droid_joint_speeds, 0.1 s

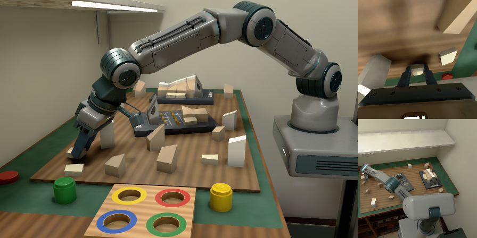R joints -46 57 -15 55 -11 47 -129, 698 415 35, 50 -4 -87, 9 100 0, 34. Torso joints 389. Base. Camera 372 1103 334, 13 -95 -30, -99 -13 0

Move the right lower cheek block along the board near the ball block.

[-0.34, -0.20, -0.28, 0.35, -0.02, 0.24, 0.79, 1.00, 0.000, 0.000, 0.000, 0.00]
